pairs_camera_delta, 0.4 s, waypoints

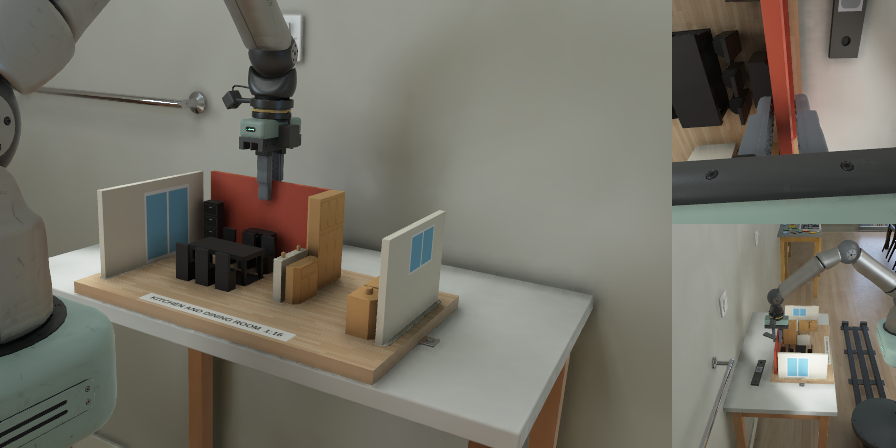R -109 -54 1083, -5 97 25, 49 -20 85, 18. Base. Camera 360, 5 -97 -25

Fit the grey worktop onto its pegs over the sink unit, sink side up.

position x=-1 y=-65 z=-5 rotation rx=+0.0 ry=+0.3 rz=+0.1
